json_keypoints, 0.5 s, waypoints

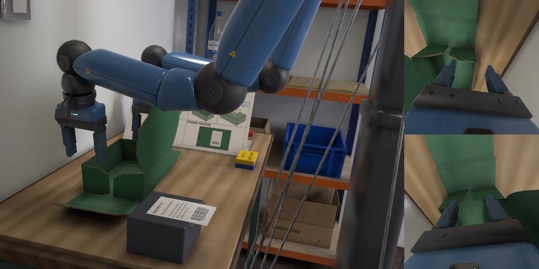R 474 -117 93, 1 11 -99, -100 -3 -1, 65. L 537 115 114, 1 -17 -98, 100 -6 2, 68. Base. Camera 85 901 437, 21 -93 -28, -97 -24 7
{"right": {"points": [472.9, -129.6, 212.6, 516.4, -115.5, 93.8, 431.5, -117.7, 92.8]}, "left": {"points": [536.5, 136.2, 232.6, 581.0, 112.8, 115.2, 493.7, 118.1, 113.7]}, "base": [0.0, 0.0, 0.000]}

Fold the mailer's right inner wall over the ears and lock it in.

{"right": {"points": [476.7, -129.1, 208.2, 526.8, -115.2, 88.9, 426.2, -117.9, 88.8]}, "left": {"points": [501.7, 225.2, 246.3, 542.4, 197.3, 128.5, 461.4, 230.1, 125.2]}, "base": [-0.2, -0.1, 0.000]}
